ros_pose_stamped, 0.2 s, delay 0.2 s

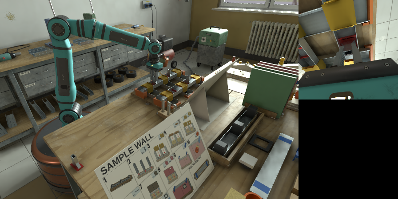R 593 332 94, 0 0 -100, -94 34 0, 22. Base. Camera 1058 -745 664, -36 76 -53, 91 41 -4
pose: {position: {x: 0.5925, y: 0.3319, z: 0.0940}, orientation: {x: -0.573, y: 0.819, z: 0.000, w: 0.001}}
gripper: {position: 0.0215}
base: {forward: 0.0000, left: 0.0000, turn_left: 0.000}

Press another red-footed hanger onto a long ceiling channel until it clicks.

pose: {position: {x: 0.5928, y: 0.3315, z: 0.0945}, orientation: {x: -0.573, y: 0.819, z: 0.000, w: 0.000}}
gripper: {position: 0.0351}
